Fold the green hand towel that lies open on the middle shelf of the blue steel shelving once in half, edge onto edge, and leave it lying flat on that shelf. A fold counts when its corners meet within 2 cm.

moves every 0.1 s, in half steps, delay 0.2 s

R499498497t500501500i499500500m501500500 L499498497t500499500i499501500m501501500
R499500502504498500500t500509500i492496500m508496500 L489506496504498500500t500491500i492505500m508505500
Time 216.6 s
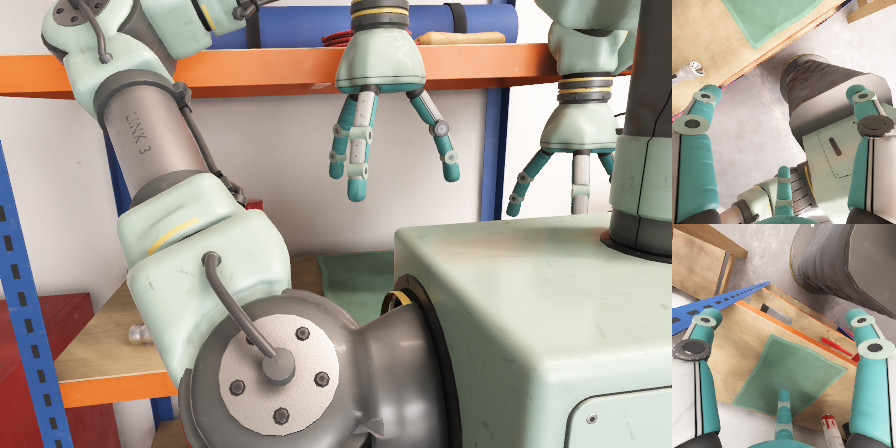C515 R577541389500600500401500486142t500418647i571541647m429541647e641509390 L511521368500600500599500515142t500582647i571459647m429459647e447485357

R498504508512496500500t500512500i490494500m510494500 L474520494512494503500t500488500i490506500m510506500
R493510519525492501500t500511500i491494500m509494500 L449542491522490506500t500489500i490505500m510505500
R491516532537490501500t500507499i491495499m509495499 L428564488530484508500t500492500i491505500m510505500
R488516541545488503500t500506500i491495500m509495500 L419580492534478506500t500494500i490505500m510505500
R487514546549486503500t500505500i491495500m509495500 L421586500533474503500t500495500i491506500m509506500
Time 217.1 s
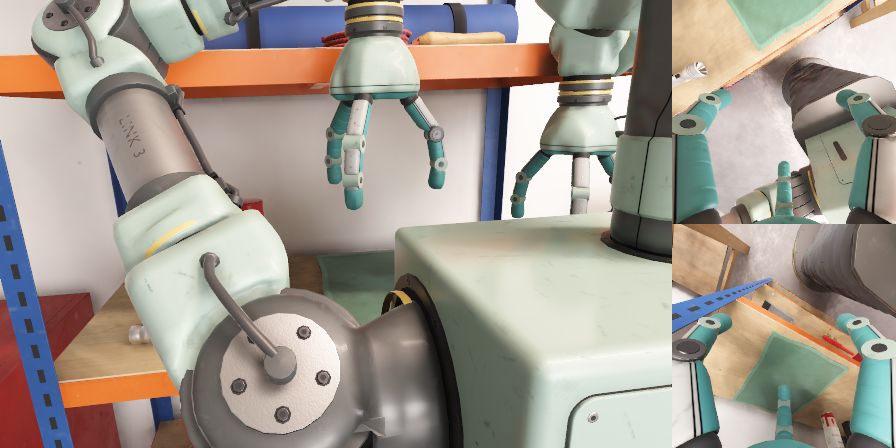C515 R577542390500600505401500484124t500430647i561535647m439535647e641509389 L508523368499600505599500517124t500570647i561465647m439465647e444487356

R487508550550484506500t500506500i490494500m510494500 L435588513530472497500t500494500i491506500m509506500
R488502553552484507500t500507500i490494500m510494500 L449586524526470492500t500493500i490506500m510506500
R488498556551484509500t500508500i490494500m510494500 L465584533520466486500t500492500i490505500m510506500
R487494557551484509500t500508500i490494500m510494500 L478582542515464483500t500492500i490505500m510506500
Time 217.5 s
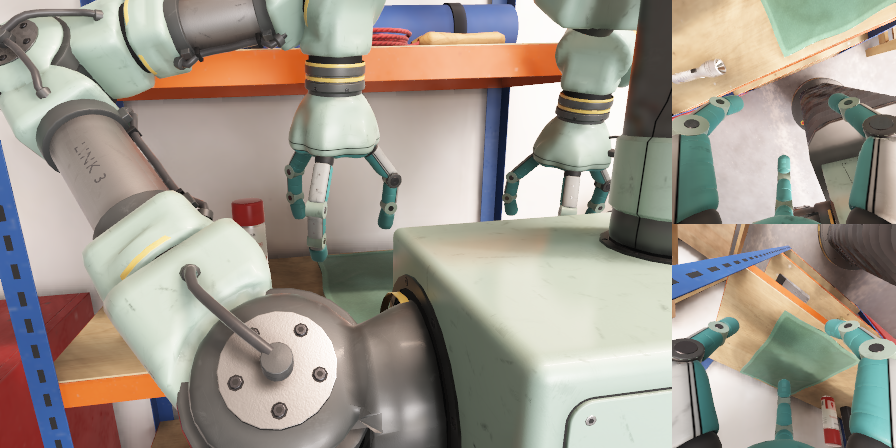C515 R575544398497596529403504478102t500438647i549529647m451529647e642509389 L496536368495597522596498529102t500562647i550472647m451472647e432495351

R486490559549484508500t500508500i490494500m510494500 L488580549509462480500t500492500i490506500m510506500
R486490559549482508500t500508500i491495500m509495500 L496578555509460477500t500492500i490506500m509505500
R487490557548480505500t500509500i495497500m505497500 L504576558506458474500t500491500i495503500m505503500
R487492555546478501500t500512500i496498500m504498500 L509574561504456472500t500488500i496502500m504502500
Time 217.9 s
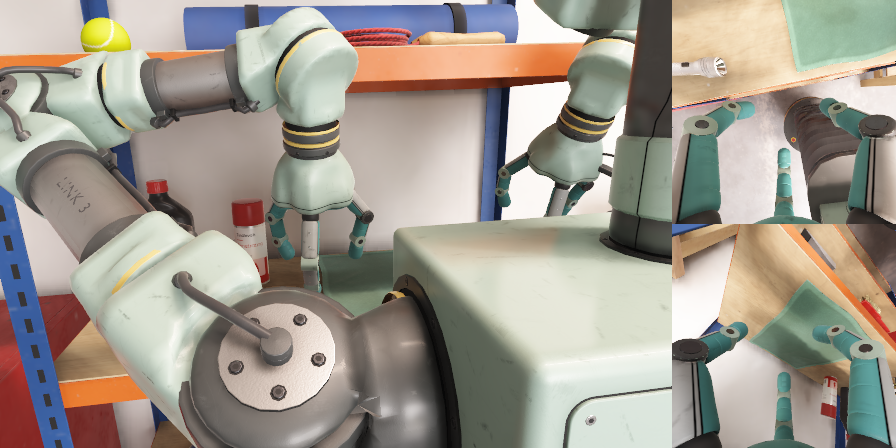C515 R572544408489584553405506471076t500448647i537521647m463521647e645511388 L491550375498595530588488546076t500552647i538478647m463479647e424506352

R485496549541476496500t500508500i499499500m501499500 L514570559502456473500t500495499i498501499m502501499
R485502542538474490500t500506499i489494497m511494497 L517564558501454475500t500493498i489507497m511506497
R486510536533474482500t500504500i499500500m501500500 L521556556502454476500t500495500i499500500m501500500
R487518527528472475500t500508499i493496498m507496498 L523548553501454478500t500492499i492505498m508504498
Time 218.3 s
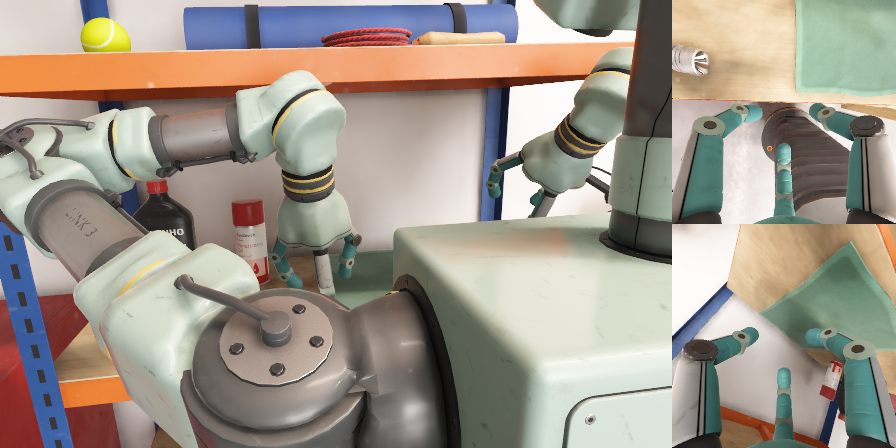C515 R570542418481569570408513462059t500460647i532518647m468518647e648516387 L492562385504595532572475564059t500540647i531482647m469482647e422518355

R487524518521470468500t500502500i504502501m496502501 L525540545500454479500t500499501i504497501m495497501
R489528507512470463500 L525532537500456484500m496498501
R489534498507470460500 L524522530501460487500t500502501
R491536492502470457500 L524516523502462489500
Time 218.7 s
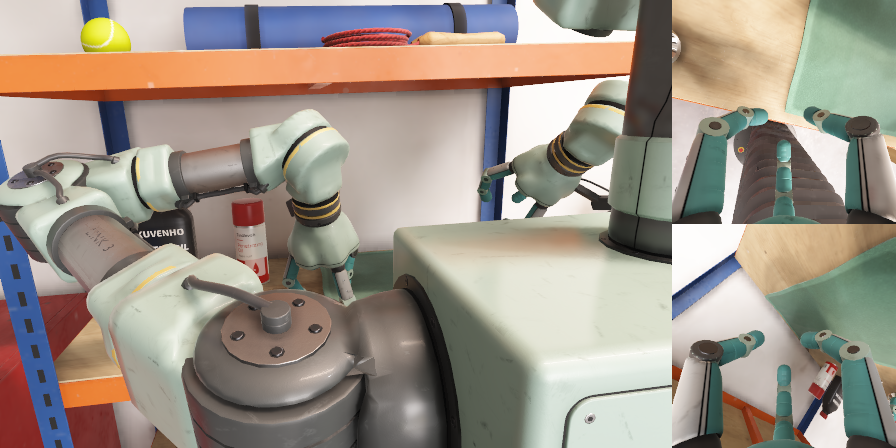C515 R567544423477559577417530453047t500467646i526515646m474515646e649518388 L496570393507594534551467580046t500534646i525485645m475485645e424527360

R491540488497470457500 L522510518502466492500
R492540486495470458500 L520506514504468493500i501500500
R494540483492470458500 L519502511503470495500
R493540480490470457500 L518500508503470495500
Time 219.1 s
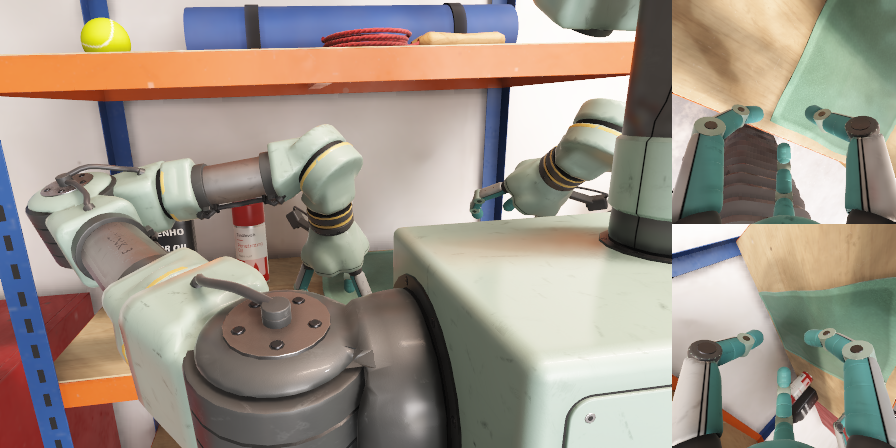C515 R566550423478562575435548441054t500465646i530517647m470517647e648518389 L499574398506593536530464588054t500536647i530482646m470483647e428530365

R494540478489468459500 L518498508502470497500
R492542477488468461500 L518496506504472498500
R494542478485468461500 L518496506504472498500
R495542476485468461500 L519494504505474499500
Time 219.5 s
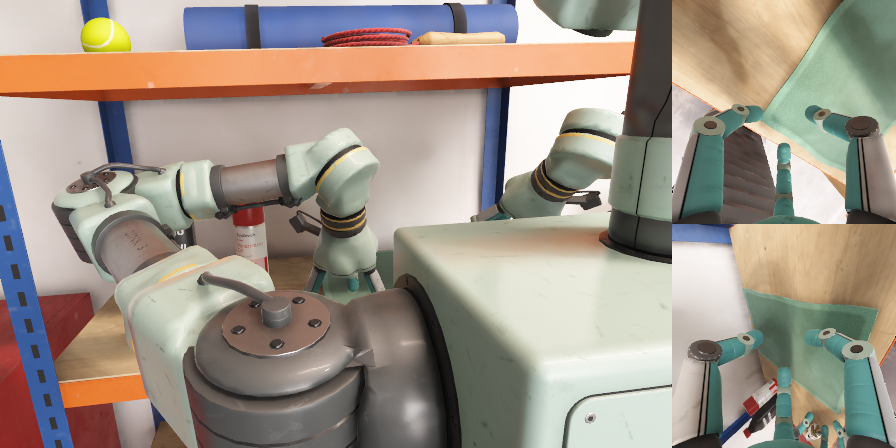C515 R565557420482570569458558430054t500465646i530517647m470517647e645516390 L502574400503592538514462591055t500536647i531482646m470483647e432530369

R495540476485466461500 L517494503505474499500
R493542475484466463500 L517494503506476497500
R495538476485466466500e476492509 L515494502505476496500
R494536478485470470500e479492509 L515494502504480498500
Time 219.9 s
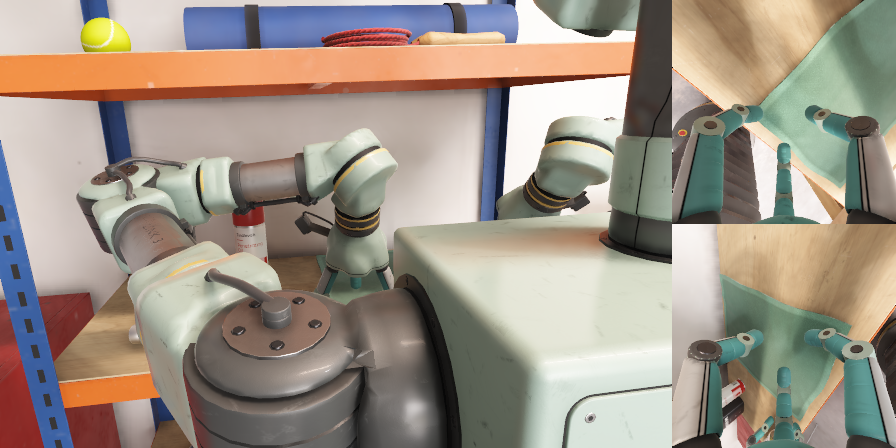C515 R564565417486578560483558421054t500465646i530517647m470517647e641515392 L505574401498592540500460592055t500536647i531482646m470483647e437529373

R497528482488476477500 L511494502504482498500
R497522485489482482500 L509494501503488499500
R499512490493488489500 L505496499503492499500
hold
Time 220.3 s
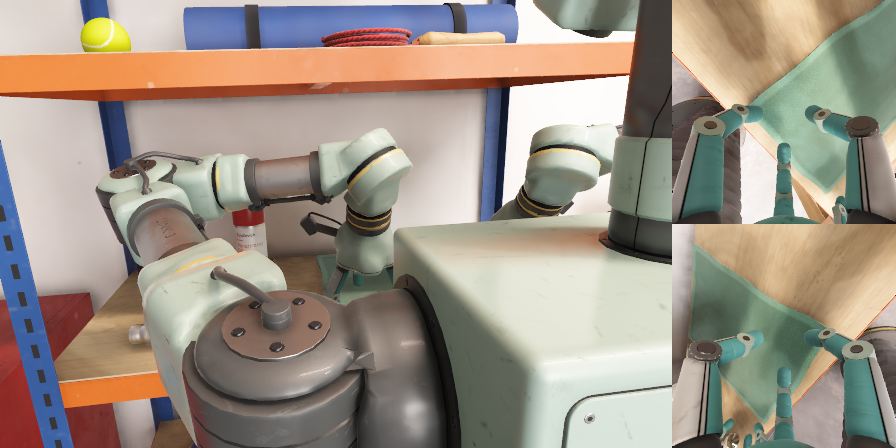C515 R563571413490585552507553415054t500465646i530517647m470517647e638514393 L507573402494591542489458590055t500536647i531482646m470483647e441527375

hold
hold
hold
R498498499500500500500
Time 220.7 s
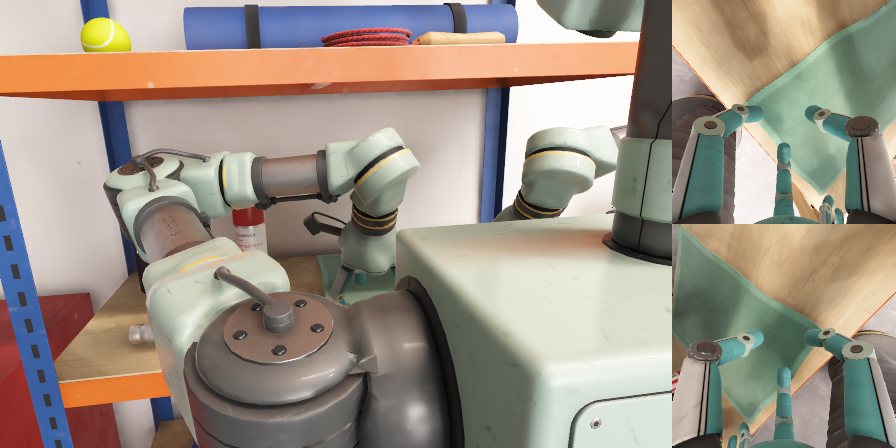C515 R564573412492587549514550414054t500465646i530517647m470517647e637513393 L508573402493590543486457589055t500536647i531482646m470483647e442527376

L498498499
L497496498
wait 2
L498498499
hold
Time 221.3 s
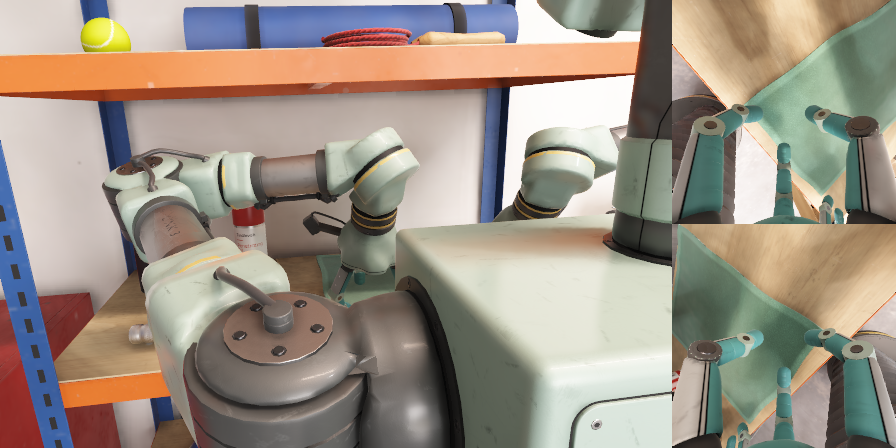C515 R564573412492587549515549414054t500465646i530517647m470517647e637513393 L507573402493590543486457589055t500536647i531482646m470483647e442527376

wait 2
L498498499
Re500506500 Le500506500
Re501508498 Le500508500
Re500512496 Le501510498
R498496499e501514494 L498496499e502510497
Re502516489 Le502512497
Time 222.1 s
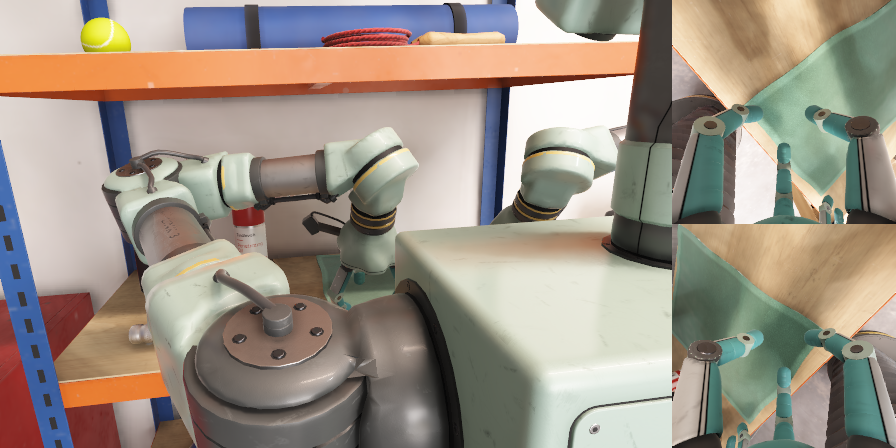C515 R564573412492587549515549414054t500465646i530517647m470517647e637514393 L507573402493590543486457589055t500536647i531482646m470483647e442527376

Re502518489 Le503512495
Re503520488 Le503514495
Re503522488 Le502516492
Re502524485 Le502516492
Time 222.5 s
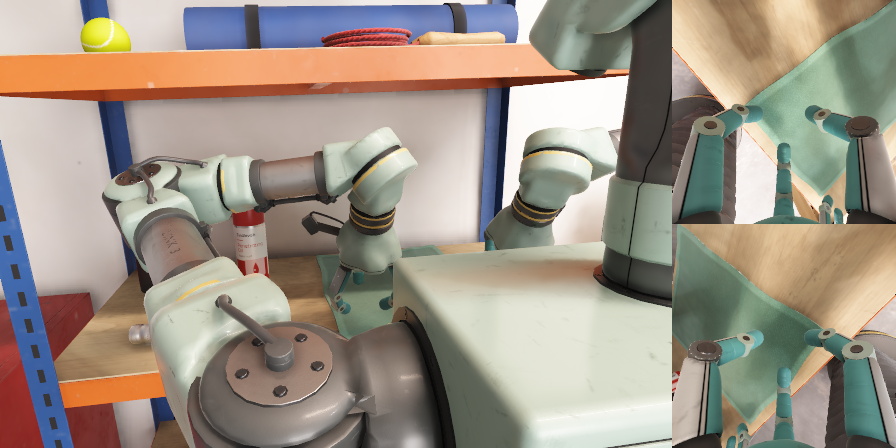C515 R563573412492587549514549414054t500465646i530517647m470517647e637516392 L507573402493590542486457589055t500536647i531482646m470483647e442529375

Re502526485 Le503518490
Re502526485 Le503518490
Re499526486 Le503520490
Re499526486 Le504520489
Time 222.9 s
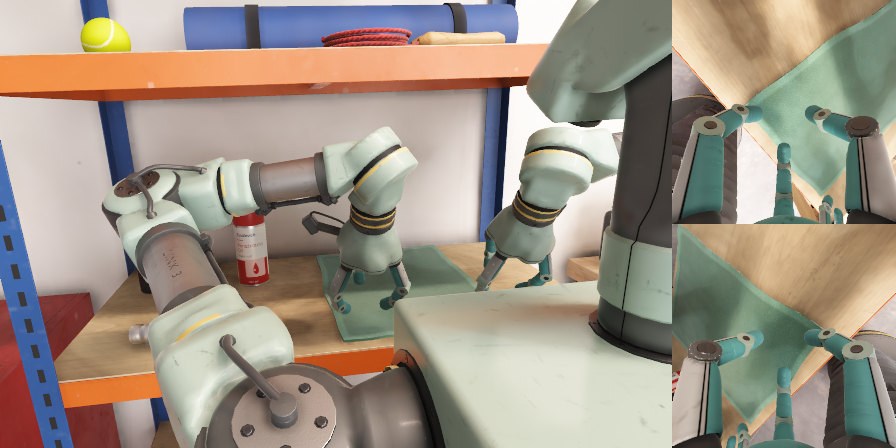C515 R563573412492587549514549414054t500465646i530517647m470517647e638519390 L507573402493590542486457589055t500536647i531482646m470483647e443531374

Re499528486 Le504520489
Re499528486 Le505520487
Re497528485 Le507520488
Re497528485 Le507520488
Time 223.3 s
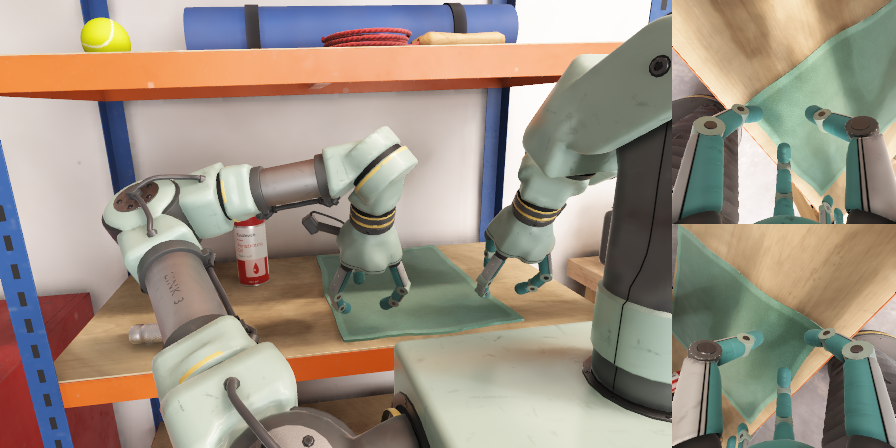C515 R563573412492587549514549414054t500465646i530517647m470517647e638523387 L507573402493590542486457589055t500536647i531482646m470483647e443534372

Re497528485 Le507520488
R499498497e497528485 Le507520488
Re497528485 L499498497e508520486
R499500497e495526488 Le507518488
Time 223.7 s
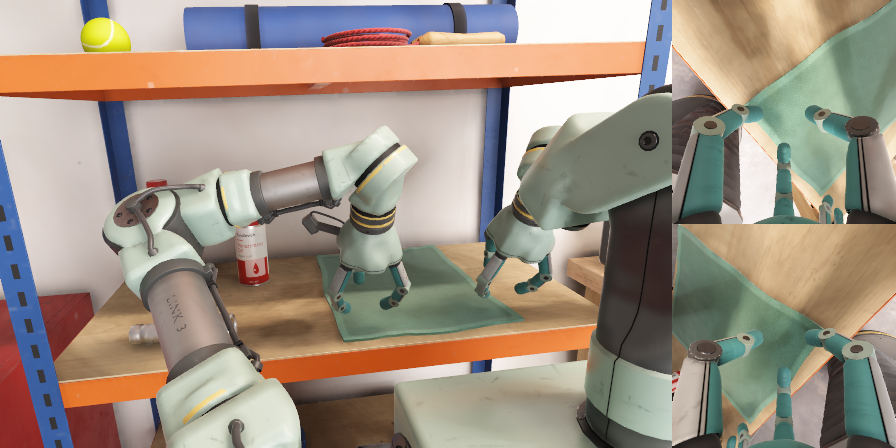C515 R563573412492587549514549414054t500465646i530517647m470517647e638527385 L507573402493590543486457589055t500536647i531482646m470483647e444537370

Re496520491 L501500498e505514491
Le503512495
hold
hold
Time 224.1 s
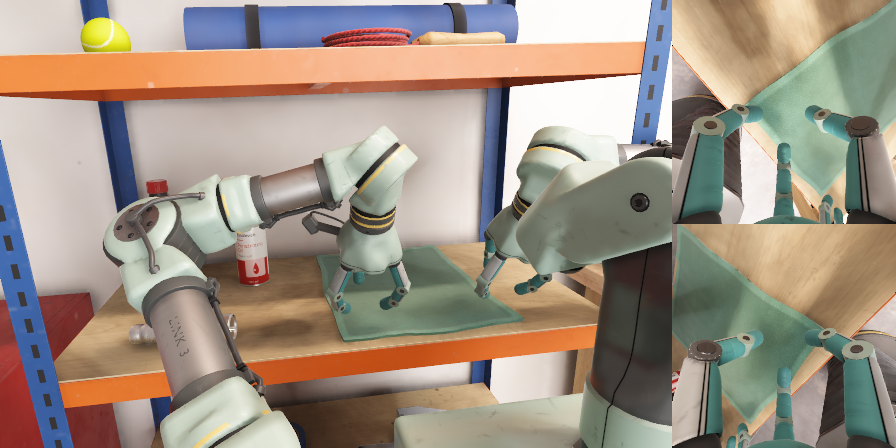C515 R563573412492587549514549414054t500465646i530517647m470517647e637531382 L507573402493590543486457589055t500536647i531482646m470483647e445539368

hold
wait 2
Re501484487
Re501466470
Re501450454
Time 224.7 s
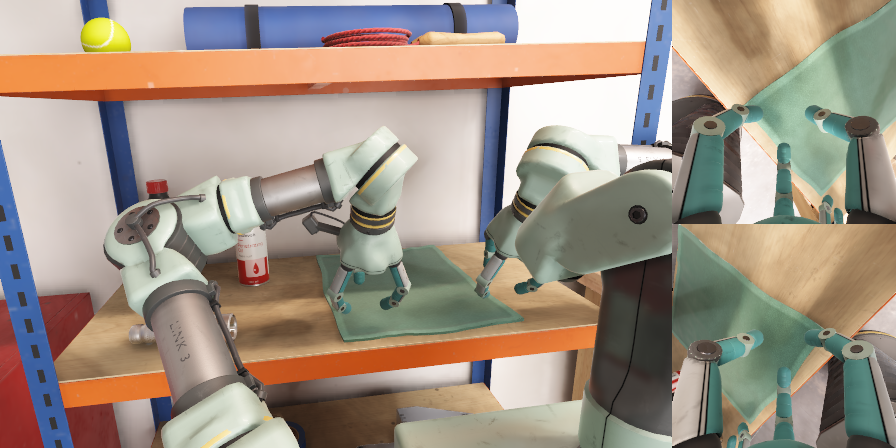C515 R563573412492587549514549414054t500465646i530517647m470517647e637531381 L507573402493590543486457589055t500536647i531482646m470483647e445540367

Re498444448
Re494442446
Re490442446
Re487442444
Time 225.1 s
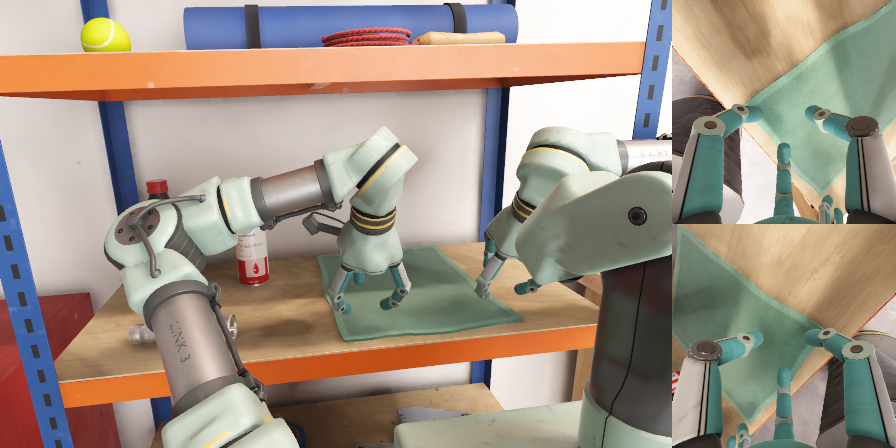C515 R563573412492587549514549414054t500465646i530517647m470517647e637525376 L507573402493590543486457589055t500536647i531482646m470483647e445540367

Re482444443
L499498497
hold
R501498498
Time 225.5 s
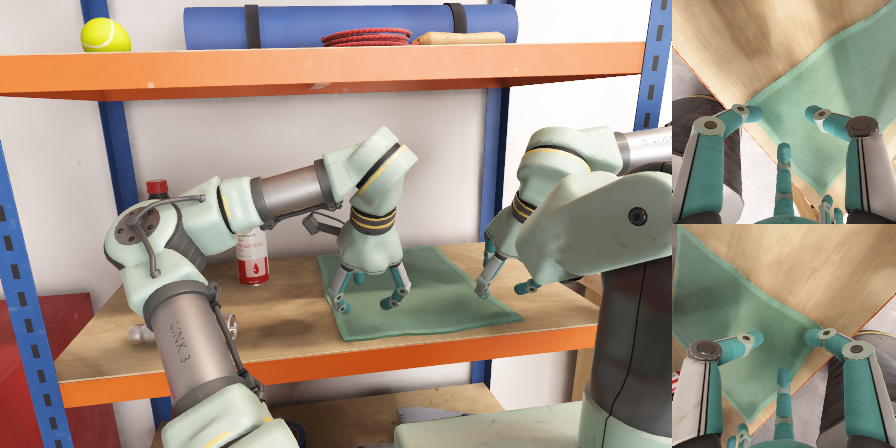C515 R563573412492587549514549414054t500465646i530517647m470517647e636516367 L507573402493590543486457589055t500536647i531482646m470483647e445540367

hold
hold
hold
R499500497 L499500497
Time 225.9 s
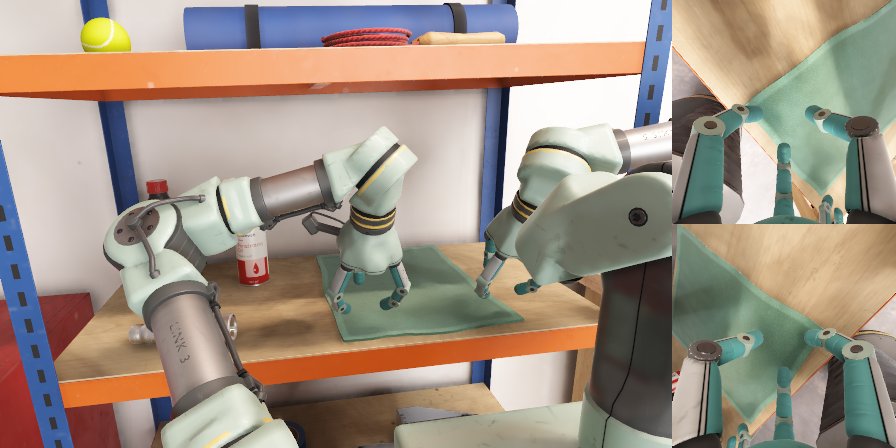C515 R563573412492587549514549414054t500465646i530517647m470517647e635513364 L507573402493590543486457589055t500536647i531482646m470483647e445540367

R500514496 L501516498500498500500
R500532496 L504532498
R501546494e499512518 L504548498
R500552496e498514520 L504552498
R500548496e496512519 L501550498
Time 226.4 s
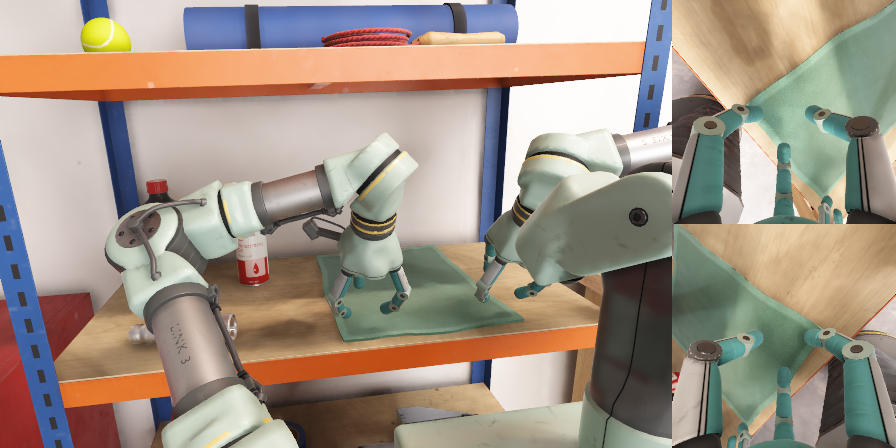C515 R563576412492587549514549414054t500465646i530517647m470517647e635514364 L507576402493590542485457589055t500536647i531482646m470483647e445541368

R500542496 L499542497
R499532497 L499532497
R501524498 L499524497
R501516498
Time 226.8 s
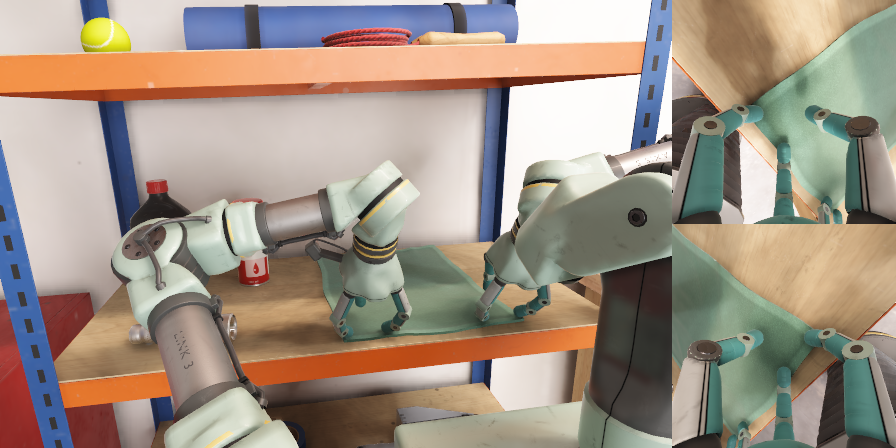C515 R563583412492587549514549414054t500465646i530517647m470517647e635515367 L508584402493590542485457589055t500536647i531482646m470483647e445546370

L500514500
Ri500504501m499504501 Li500496502m499496501
Ri500505501m499505501 Li500495502m499495501
Ri501506501m498506501 Li500494502m498494501
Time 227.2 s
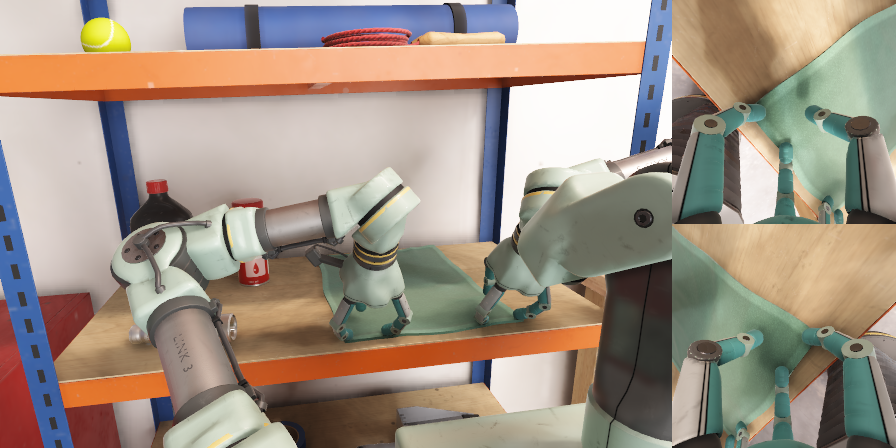C515 R563585411492587549514550414052t500465646i531514646m470514646e635516368 L508585402493590543485457589052t500536647i530486645m470486646e444548371

Ri501507502m498507502 Li501493502m498493502
Rt500502500i497503501m502503501 Lt500497499i497497500m503498500
R499510502t500507498i490498498m509498498 L501510503t500492498i492501499m508502499
R497512501t500501500i499503501m501502501 L503510502t500498500i498498501m502498501
R496510500t500508498i490498498m510497498 L504508500t500492498i490503498m511503498
R497508498t500500501i501503502m500503502 L504508500t500499501i500497502m501497502
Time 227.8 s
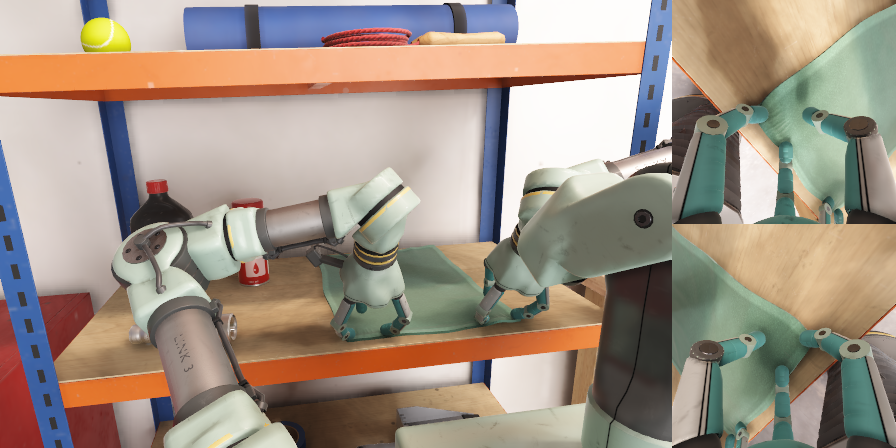C515 R563585411492587549514550414043t500469645i525512644m473512644e635516368 L508585402493590542485457589044t500531646i526488644m473487645e444548371

R497508498t500503500i495500500m505501500 L504508500t500495499i495500500m506501499
R497506498t500509498i488496497m513496497 L504506500t500490497i488505496m514505496
R494508499t500501500i500503501m501503501 L504508500t500499500i499498501m502498501
Rt500506499i494498499m509499499 L505506499t500494499i494502499m509502498
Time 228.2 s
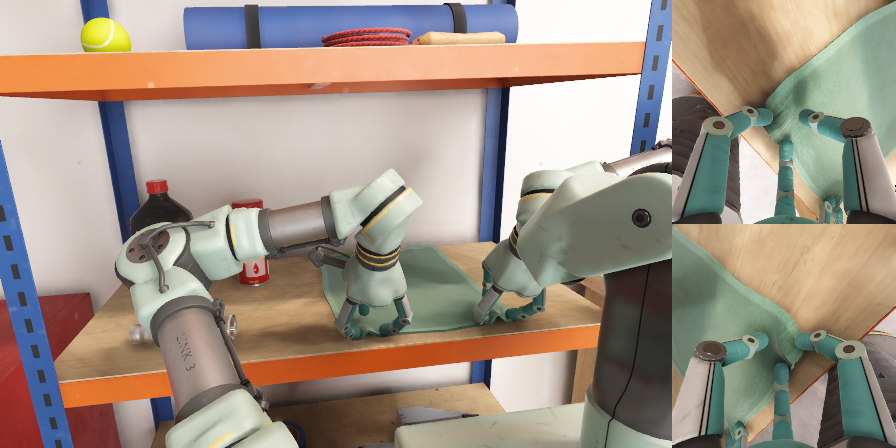C515 R562585411491587549514550414035t500472646i521510644m476510644e634516369 L509585402493590543485457589034t500526645i521490644m476490644e445548372

R497504498t500498502i506504504m499505503 L504504498t500503502i504496503m499496502
R497504498t500501502i504503504m500504504 L505504499t500494498i493502498m509502498
R497504498t500506498i493498498m508499498 L505504499t500485493i483508491m519508491
R497506498t500518492i480491490m520492490 L505504499t500479489i476512485m526511485
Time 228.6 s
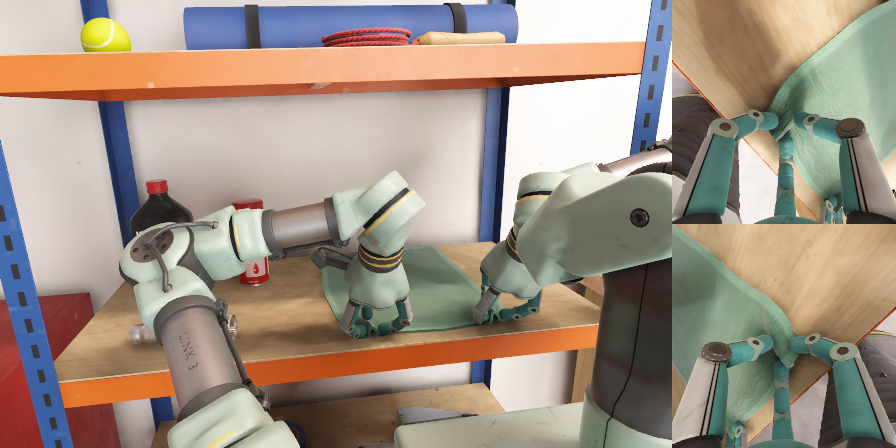C515 R561586411491587549514550414026t500476646i517508644m480507644e633516369 L510586402493590543485457589024t500522645i516493643m481493643e446548372

R497508498t500523488i473487483m528488483 L505502499t500484492i481510488m522510487
R495502497 L504500498t500486494i482509489
R494500494t500514493i482490488m521492488 L505498496m520508488
Ri481490488m521491487 L505500499t500485493i481510488m521509487
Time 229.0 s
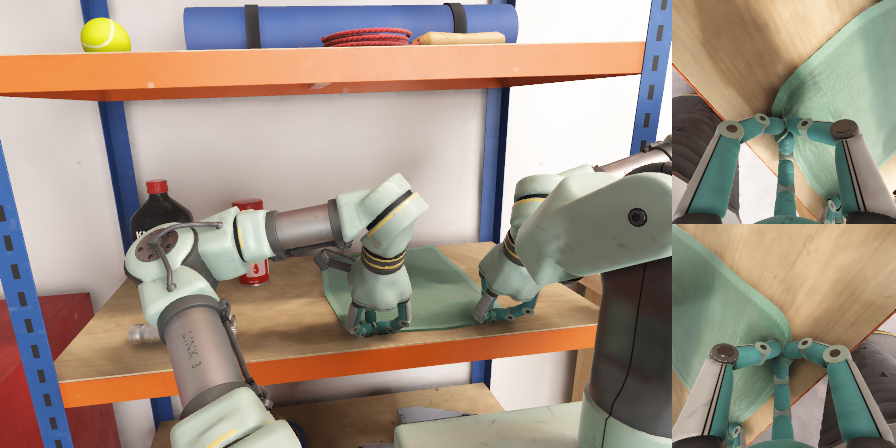C515 R561587411492587549514549414006t500488642i508504640m489503641e632516370 L511587403493590542485457589006t500512641i508496640m489497641e447548373

R495500497t500515493i481490487m522491487 L505500499t500484492i480511487m522509486
R495500497t500516492i480489486m523491486 L507502500t500484491i479511486
R495502497t500516491i479489485m523491485 Lt500483490m523510484
R495502497t500517490m524490484 L507502500i478511485
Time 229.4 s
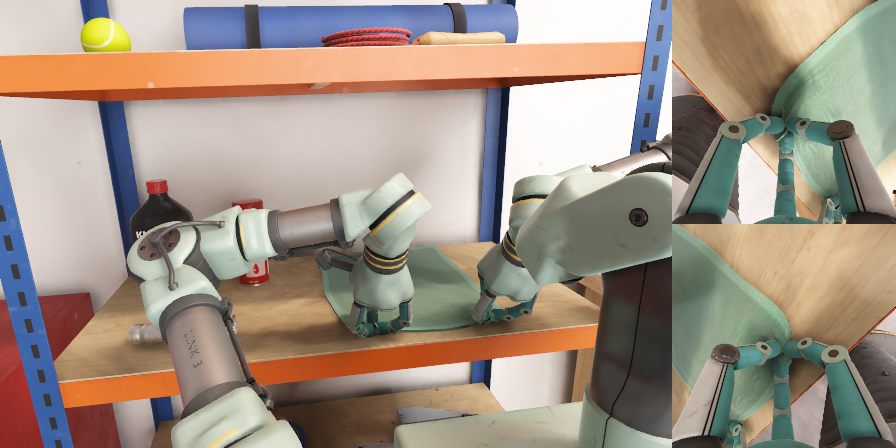C515 R560587411492587549514550414005t500488643i508503641m489503642e631516370 L511587402493590543485457589005t500512643i508497641m490497642e448548373

R495504497 L507504500
R493504496 L507504500
R492504498 L507504500i478511484
Ri478489484 L505504499t500482490
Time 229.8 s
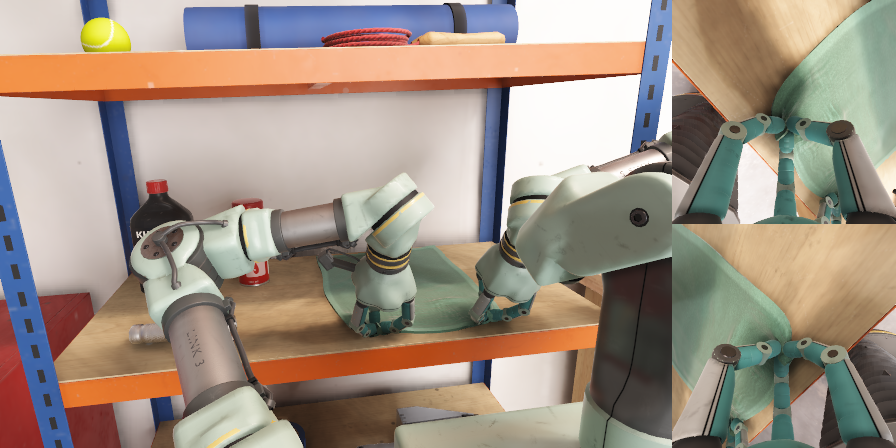C515 R559587410492587549514550414005t500488643i508503642m489503642e630515370 L512587402493590543485457589005t500512643i508497642m490498642e448548374

hold
R498504499
hold
Lt500482489
R498502499
R498496499 L500496500
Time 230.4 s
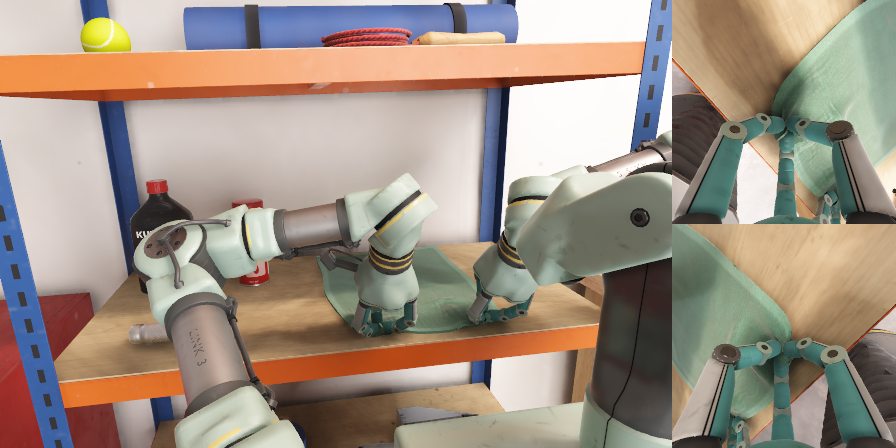C515 R558587410492587549514550414005t500488643i507503642m489502642e629515370 L513587402493590543485457589005t500512644i508497642m490498642e449548374

R499486502 L501486503
R498472508 L499472509
R498456515 L498456515m524510484
R497446521 L497448521
R494446526 L495446525
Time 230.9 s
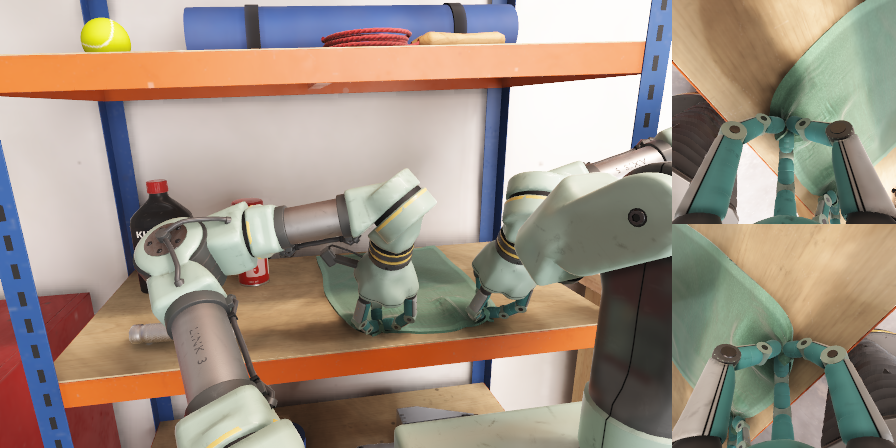C515 R558585411492587549514549414005t500488643i507503642m489503642e629515370 L513585403493590542485457589005t500512644i508497642m490498642e449547374

R494456526 L495456525i477512484m524510483
R494468522 L496466523
R496480514
Lt500481489
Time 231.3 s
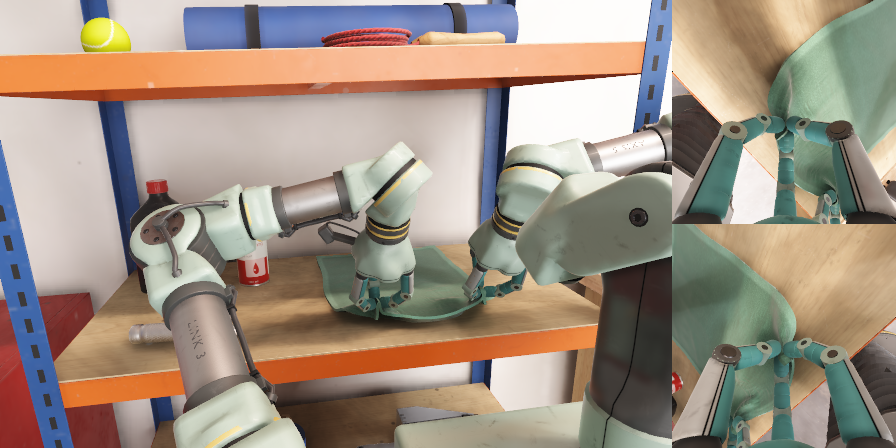C515 R557577415492587549514549414005t500488643i507503642m489503642e629514368 L512577407493590542485457589005t500512644i508497642m490498643e450542372

L500494500
Li477512483
hold
Lm525511482
hold
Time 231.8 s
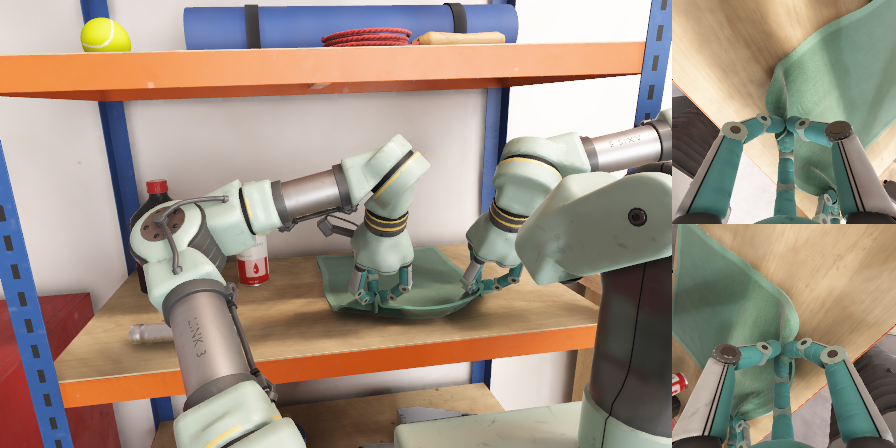C515 R557576417492587549514549414005t500488643i507503642m489503642e628513368 L512576409493590542485457589005t500512644i508497642m490498643e450541371

hold
R500496496 L502498497t500481488
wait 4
R498494499508500498500 L499494502503500502500
R495488504516502496500 L499488506508500502500
R489476523528504491500 L495476525516502505500
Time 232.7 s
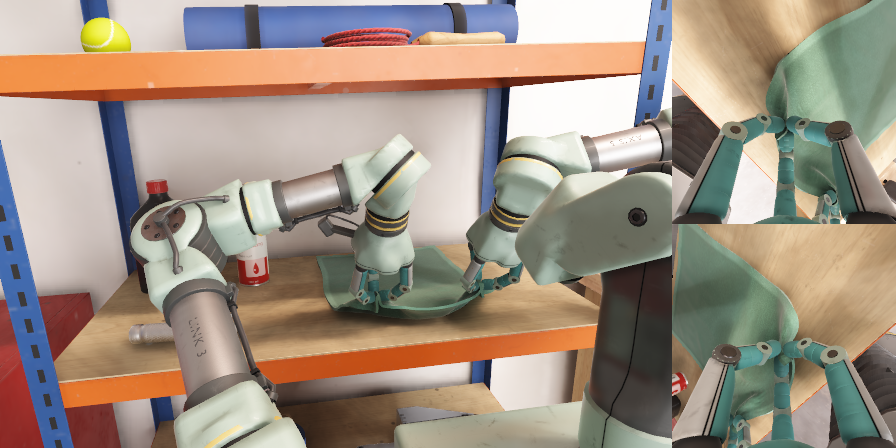C515 R557576416492587549514549414005t500488643i507503642m489503642e628513368 L512576409493590542485457589005t500512644i508497642m490498643e451541371

R481466545536506486500e441468486 L489464547520502505500
R477460572535506483500e426472496 L482458575522502501500
R473460593527506481500t500518490 L477458595522500499500
R472466608518506481500i478488484 L475466610519500495500
